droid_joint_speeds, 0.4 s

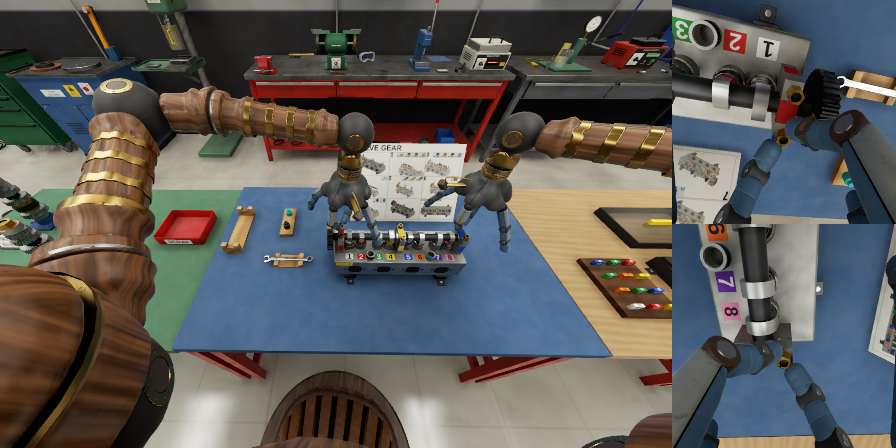R joints 58 106 -97 113 102 -78 91, 627 -284 180, 0 0 -100, 79 -61 0, 12, tips 0 -15 179, 120 0 176, -1 16 179, -123 0 175. L joints 34 102 -93 117 99 -87 59, 567 78 180, -1 8 -100, -92 39 4, 12, tips 0 15 178, 124 0 174, 0 -17 178, -115 0 177. Torso joints 266. Base. Head 10 48. Camera 115 13 689, 65 12 -75, 18 -98 0

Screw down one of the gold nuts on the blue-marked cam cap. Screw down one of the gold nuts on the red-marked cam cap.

[0.01, -0.11, 0.09, -0.01, -0.06, -0.12, -1.54, 0.91, 0.000, -0.008, 0.000, 0.025, 0.000, -0.013, 0.001, 0.005, 0.000, -0.021, 0.000, -0.010, -0.01, 0.11, -0.08, 0.00, 0.07, 0.10, 1.66, 0.92, 0.000, 0.004, 0.000, 0.000, 0.000, 0.000, 0.000, 0.000, 0.000, 0.000, 0.000, 0.000, -0.001, 0.000, 0.000, 0.000, 0.00, 0.00]
